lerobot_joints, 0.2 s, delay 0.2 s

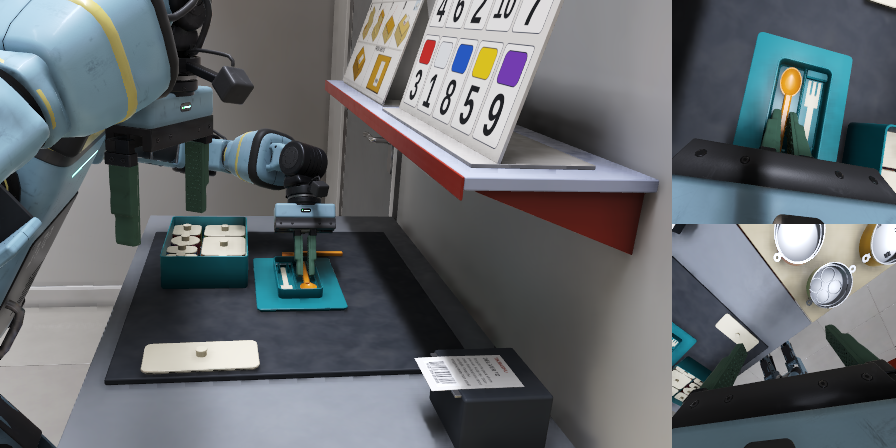R joints 157 73 -86 126 127 -115 89, 311 -332 1140, -1 0 -100, -45 -90 1, 110. L joints 94 47 -68 103 94 -74 -40, 510 149 888, 0 -50 -86, -100 0 0, 10. Torso joints 391. Base. Camera 375 -954 1330, 16 94 -30, 99 -15 5
{"right_j1.pos": 157.2, "right_j2.pos": 72.7, "right_j3.pos": -86.2, "right_j4.pos": 126.4, "right_j5.pos": 126.6, "right_j6.pos": -114.9, "right_j7.pos": 88.8, "right_grip.pos": 100, "left_j1.pos": 94.4, "left_j2.pos": 46.7, "left_j3.pos": -67.6, "left_j4.pos": 102.6, "left_j5.pos": 94.4, "left_j6.pos": -74.2, "left_j7.pos": -39.6, "left_grip.pos": 9, "t1.pos": 391.3, "forward.pos": 0.0, "left.pos": 0.0, "turn_left.pos": 0.0}

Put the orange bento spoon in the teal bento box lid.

{"right_j1.pos": 157.2, "right_j2.pos": 72.7, "right_j3.pos": -86.2, "right_j4.pos": 126.4, "right_j5.pos": 126.6, "right_j6.pos": -114.9, "right_j7.pos": 88.8, "right_grip.pos": 100, "left_j1.pos": 94.4, "left_j2.pos": 46.7, "left_j3.pos": -67.6, "left_j4.pos": 102.6, "left_j5.pos": 94.3, "left_j6.pos": -74.2, "left_j7.pos": -39.6, "left_grip.pos": 22, "t1.pos": 391.3, "forward.pos": 0.2, "left.pos": 0.0, "turn_left.pos": 0.0}
